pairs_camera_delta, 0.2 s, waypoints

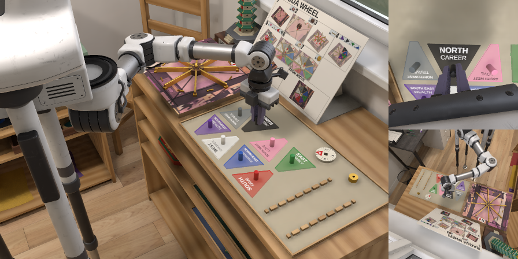R 194 -33 1392, 4 76 65, 70 44 -56, 13. Base. Camera 939, -4 -76 -65

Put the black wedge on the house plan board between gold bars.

position x=-9 y=-44 z=-4 rotation rx=-0.1 ry=-0.1 rz=+0.1 grip=-13 | base forward=+0 left=+0 turn_left=+0.0
